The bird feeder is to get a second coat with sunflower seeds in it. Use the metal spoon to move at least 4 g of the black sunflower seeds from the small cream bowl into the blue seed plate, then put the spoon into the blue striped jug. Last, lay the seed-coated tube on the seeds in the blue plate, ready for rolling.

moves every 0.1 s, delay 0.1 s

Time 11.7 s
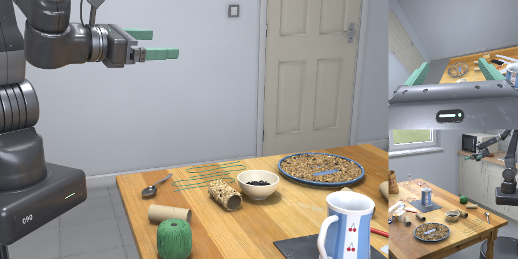C516 R485519478586507551548523416110e390446495

hold
R500501502496498500500
R499502506491495499460
R498505511485490498460
R497509517480485498460
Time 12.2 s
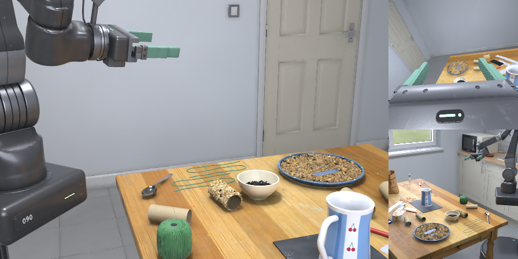C516 R484520481582513556555512417107e389446495

R497513522478481497460
R496517525477479497460
R496520527478477497469
R495521528479475497500
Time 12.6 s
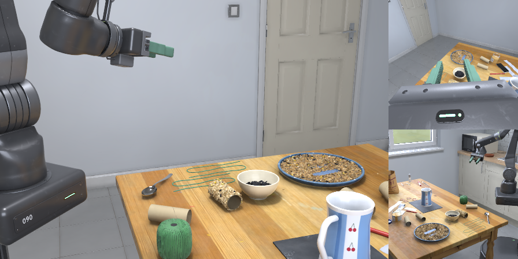C516 R483526490566530570575487435036e390446494

R494522528480474497500
R494523528482473497500
R494524528483472496500
R494524527484471496500
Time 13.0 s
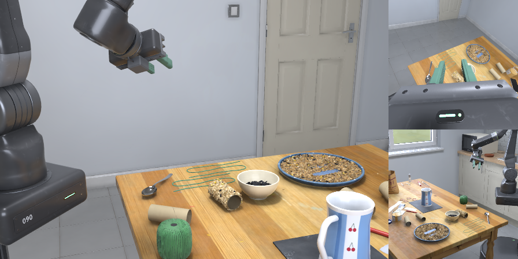C516 R481536502537549579592470476035e395446491

R494524527485471496500
R494524526486471495500
R494524525487470495500
R494524524488470495500
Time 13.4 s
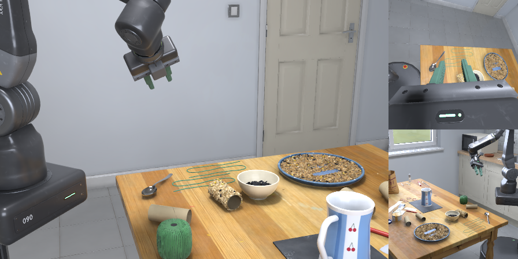C516 R479547514506566575590464525035e406447490

R494524524489470495500
R494524524489470495500
R495525523490469495500
R495525522491469496500
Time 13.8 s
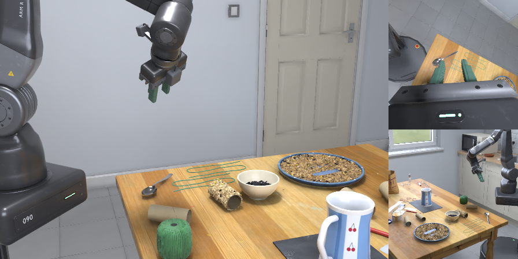C516 R477559526476579556560467572035e421450496

R496525521491469496500
R496525521492469495500
R496524521492469495500
R497524520492469496500
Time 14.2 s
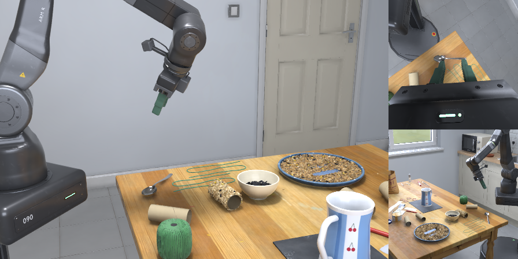C516 R476569534462586533524474594035e430453504

R498525519493468497500
R498526519493468497500
R498526519493469497500
R498525518493469498500
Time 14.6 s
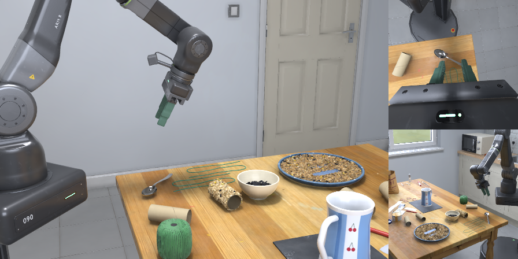C516 R475580543457590503476485596035e438460519

R499525517493468499500
R500525517493468499500
R501526515492468500500
R501526514492468500500
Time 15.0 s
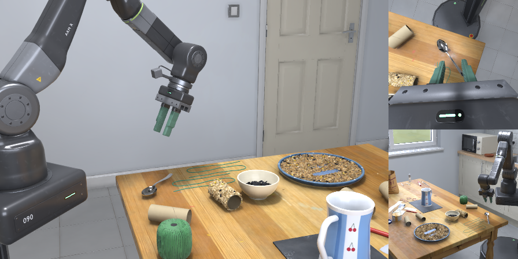C516 R476592551464589473433496574035e442469536

R501524511492471501500
R501521508493474502500
R500519505494482502500
R499517502496491501500
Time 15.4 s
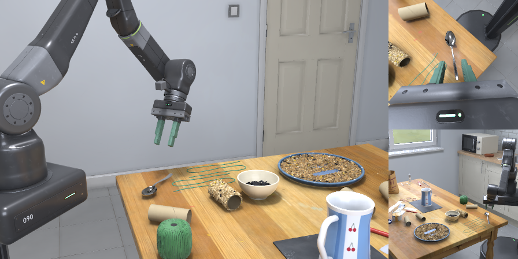C516 R476602556478584450409500541035e442479552

R499512500498497501500
hold
hold
hold
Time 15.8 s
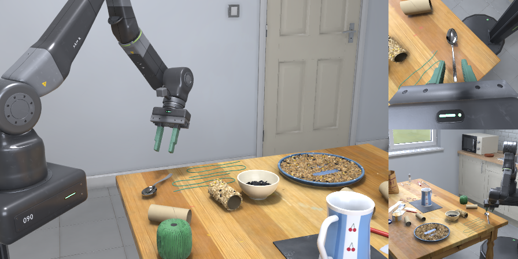C516 R476606556479582446407500536035e443484557

hold
hold
R500499498
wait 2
R499501499500500500490
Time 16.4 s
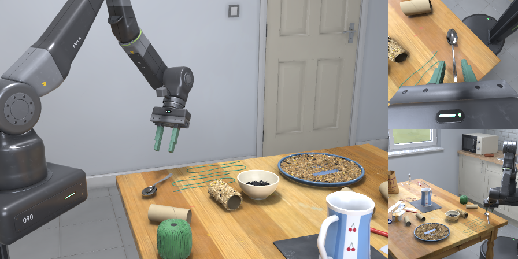C516 R476606556479582447407500536035e443483556

R498510497
R498520494
R497529492
R497534491
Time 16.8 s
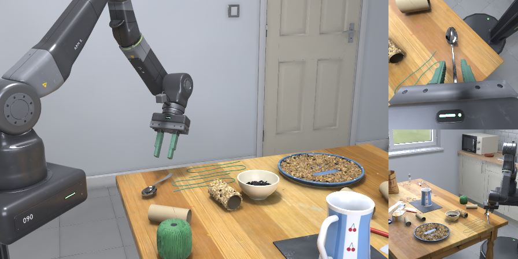C516 R476612554479582446407500536025e445486558

R497532493
R498526495
R499519497
R500514499
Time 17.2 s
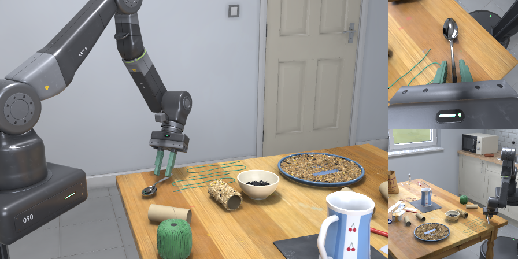C516 R475625552479582446407500536025e449494562

R500507500
hold
R499499499
R499500499500500500474
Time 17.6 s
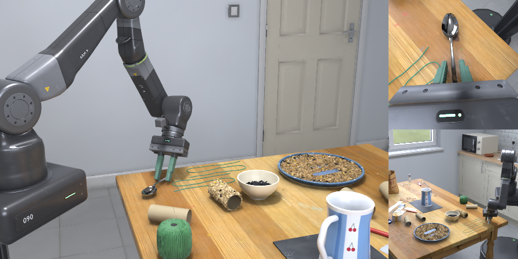C516 R475628552479582446407500536025e450497564

hold
hold
hold
hold
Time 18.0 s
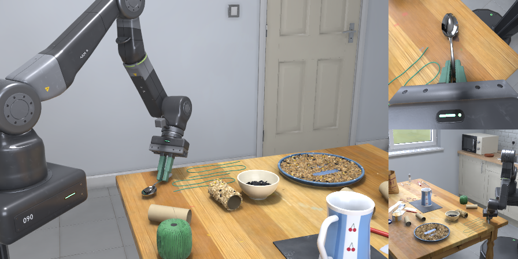C516 R475628552479582446407500536008e450497564

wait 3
R500488499
R502476499501500499500
R509467499507498499500
R519464499512496498500
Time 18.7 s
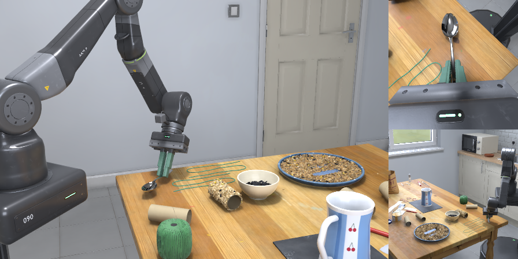C516 R475623552480582447407500536008e449493562

R529463499516495498500
R535466498517494498500
R540469497518494497500
R542471497518494497500
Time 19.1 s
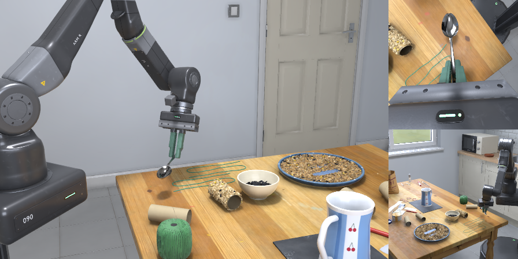C516 R489606551487594468404496528008e447476543

R544474497518494497500
R545476497518495497500
R545477497518495497500
R544479497518494497500
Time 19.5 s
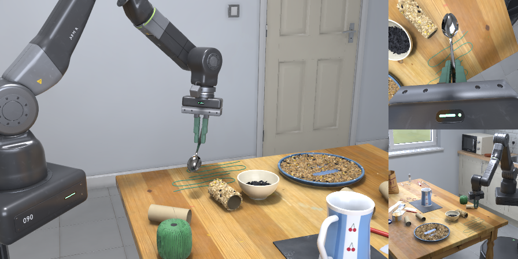C516 R506596550492599491402494519008e450472532

R543481497518494497500
R542483498518494497500
R541485498518494497500
R538488498517494497500
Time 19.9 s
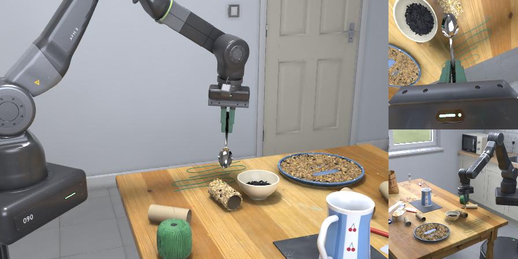C516 R525588548496598517401495509008e456472522

R531492498516495497500
R524495499515495498500
R516499500511496498500
R509503500506498499500
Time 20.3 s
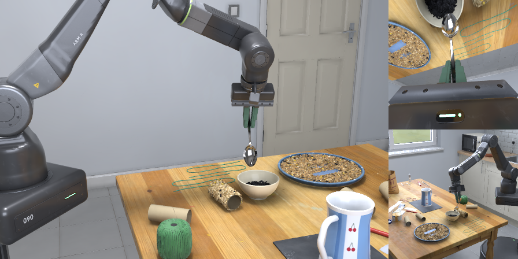C516 R540585547498591540400498500008e465477515

R503502500503500499500
R500500500
R499499499500500500500
hold
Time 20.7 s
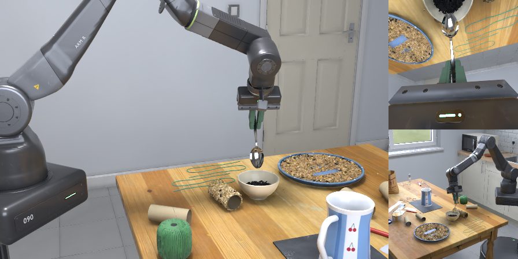C516 R543586548499589546400500498008e467479513

hold
hold
hold
R497499500
hold
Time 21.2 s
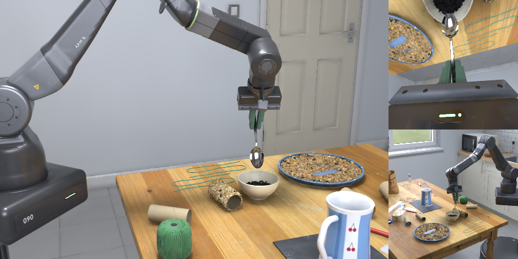C516 R542586547498589546400499498008e467479513

hold
hold
R498509498502499500500
R498520496504499500500
R499526495504500500500
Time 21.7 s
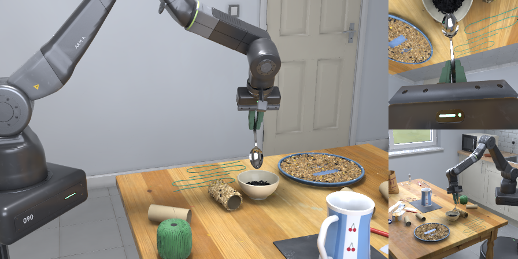C516 R542587547498588547400499497008e468480513

R500526495503500500500
R499523498499500499500
R498518500494500499500
R498513502490500499500
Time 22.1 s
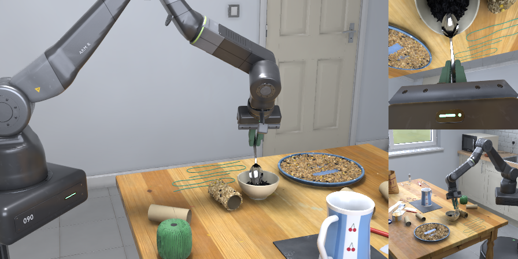C516 R542599546498587550400500497008e473485513

R499510503488500499500
R499508503487500499500
R499508502486500499500
R499509501486500499500
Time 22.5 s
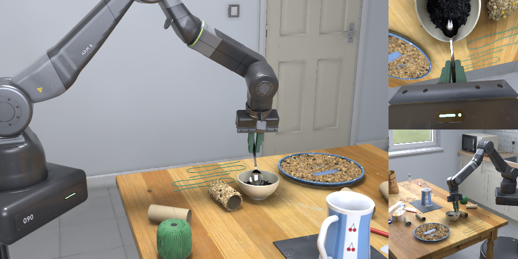C516 R542604547499594534400500497009e473487519

R498509501487500499500
R498508500487500499500
R499508499487500499500
R499509498487500500500
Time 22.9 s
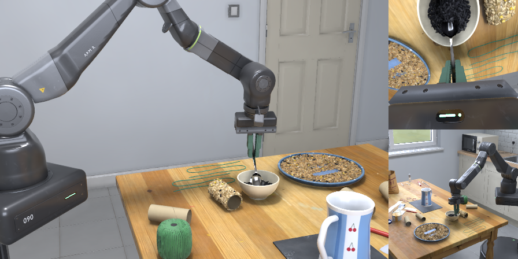C516 R542608547499599514400500497008e472490526

R499508498488500499500
R499507498488500499500
R499506497488500499500
R499504496489500499500
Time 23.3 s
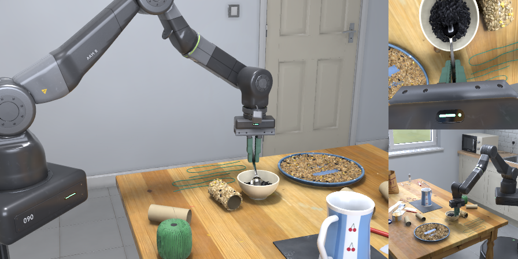C516 R542612547499600496400499497008e473494533

R499503496490500499500
R499502496490500499500
R499502497489500500500
R499502497489500500500
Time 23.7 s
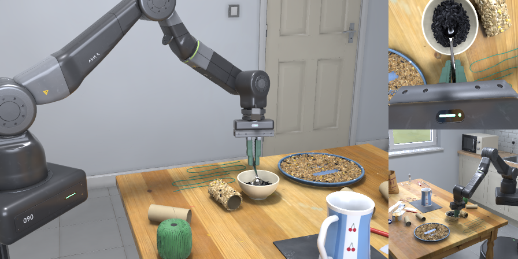C516 R542614545500598480400499497008e473498537

R499502497489500499500
R499501498489500499500
R499502499489500499500
R499502502488500499500
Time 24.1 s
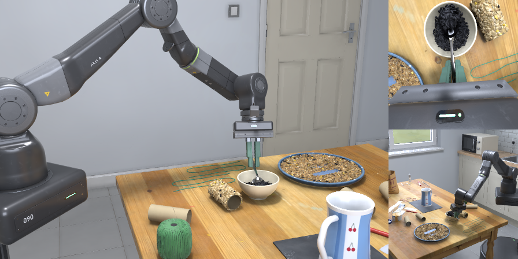C516 R542615544500593464400499497008e474503542

R498501504488500499500
R498500506487500499500
R499499505485500499500
R499499504484500499500
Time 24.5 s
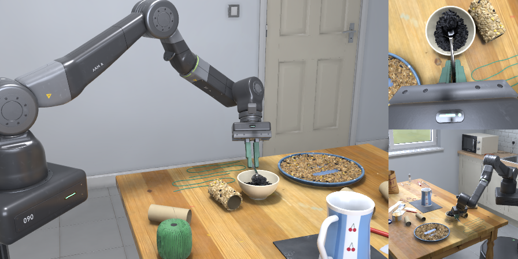C516 R542616546501585447400499498008e474511548

R499499502484500499500
R499499500484500499500
R499499498485500500500
R499499497489500500500
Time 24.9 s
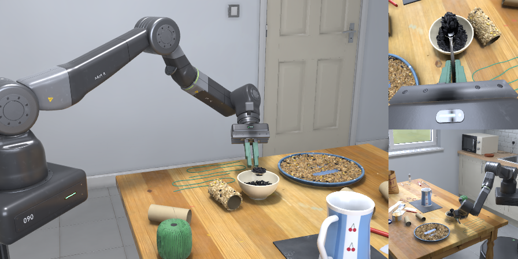C516 R542616547501570428400499498008e474523555

R499499498493500499500
R499499498496500499500
R499499499
hold
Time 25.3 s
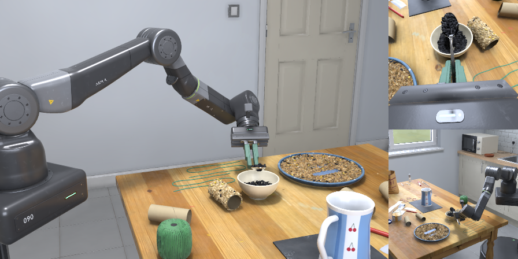C516 R542616546501560420400499498008e475529557

hold
hold
hold
R500499499
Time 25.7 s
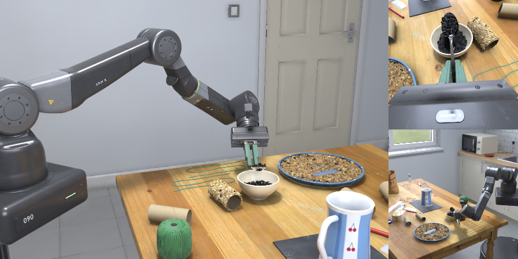C516 R542616547501560420400499498008e475529557

hold
hold
hold
R501497504502498500500
R503494510505496501500
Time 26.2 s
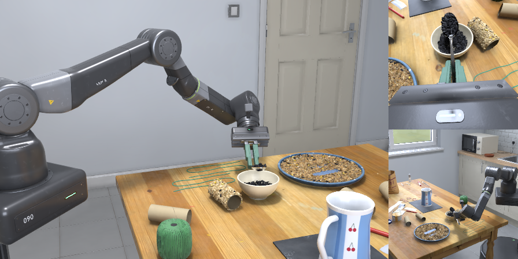C516 R542616546501560420400499498008e475529557

R505491514508493501500
R507490517509491501500
R505491518508488501500
R504494518507486501500
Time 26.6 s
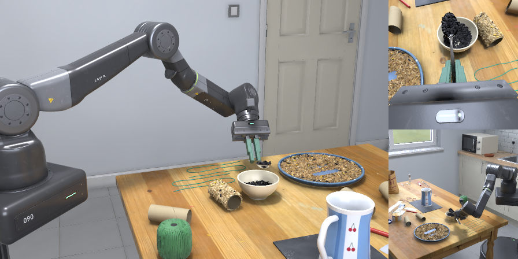C516 R545613552508568427401499488008e473524557

R503496517506485501500
R504496516505484502500
R504497514505484502500
R504498512505484502500
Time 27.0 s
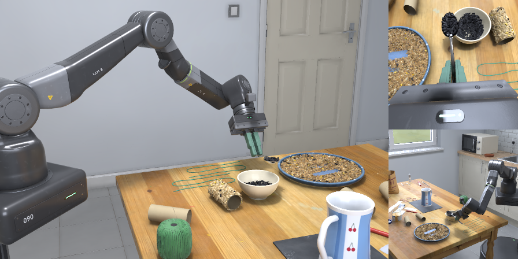C516 R547612560521575437406499466008e469516558

R504498511505484502500
R504498510504484503500
R506498511505484503500
R511499513507485503500
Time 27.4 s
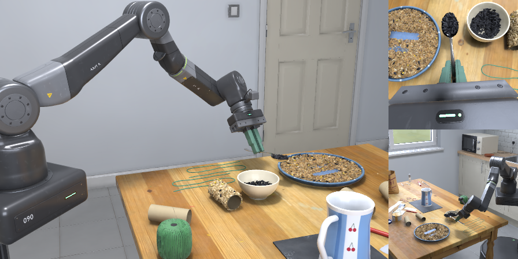C516 R549611565532580449417498444008e467510557

R518498517509488504500
R523497520512491506500
R522496518515494507500
R517494512516497507500
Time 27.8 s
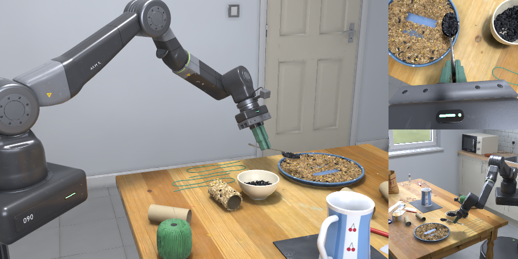C516 R558611573534589470430503429008e470510553

R512492506517499507500
R510491502518499507500
R509491500518500507500
R509491499517500507500
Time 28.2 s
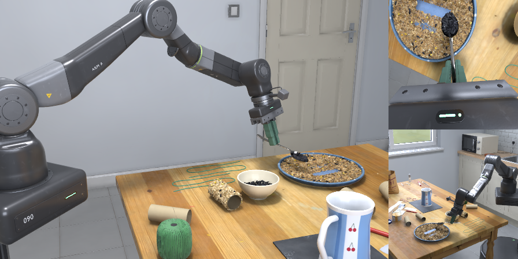C516 R564608576526596492430513429008e473509548

R508491497517500507500
R508490495518500507500
R507489493518500507500
R506489491517500507500
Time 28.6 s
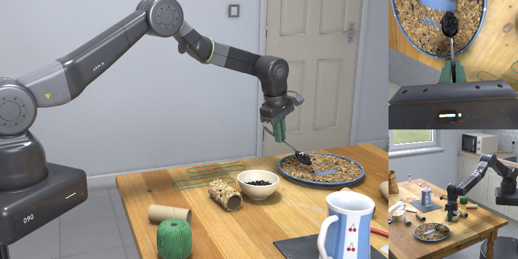C516 R568605575516597518428524435008e478508539

R506489490517500507500
R506489489517500507500
R506489488517500508500
R506489488518500507500
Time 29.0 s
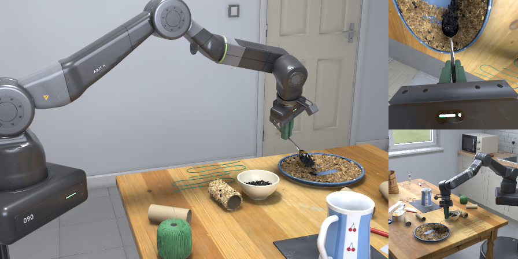C516 R571601571507590543425533442008e483509528

R506490487517500507500
R505491488515500506500
R505493490513500505500
R504495491510500504500
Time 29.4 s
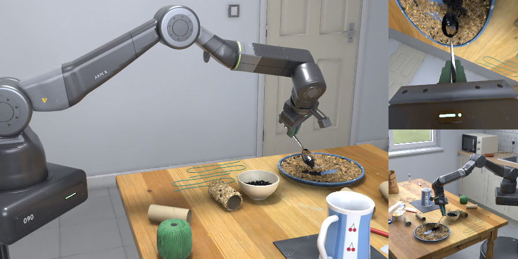C516 R574597565498577564422539451008e489514518

R502496493508500503500
R501496495506500502500
hold
hold
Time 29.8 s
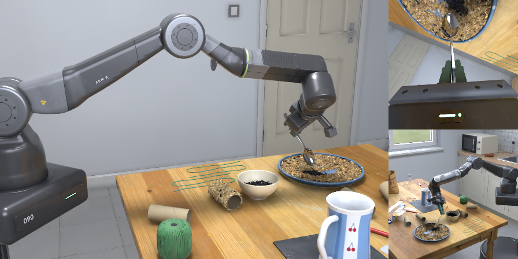C516 R576595563495568573420541456008e492518513

hold
hold
R493491496498498501500
R485483492495495502500
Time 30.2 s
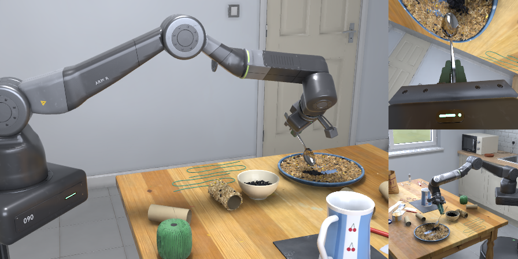C516 R576595562495568574420541456008e492518513

R475477487492492501500
R465478483490489502500
R457480479489488503500
R452485476488487503500
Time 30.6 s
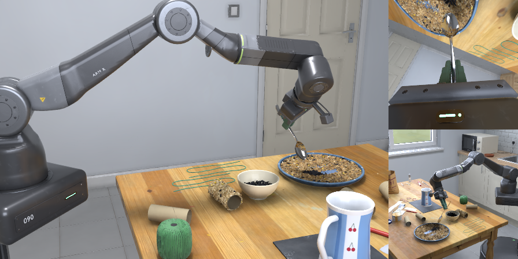C516 R566587558485575565424534444008e487507513

R449488474488487503500
R449491474488487503500
R450495473487487503500
R451499474487487503500
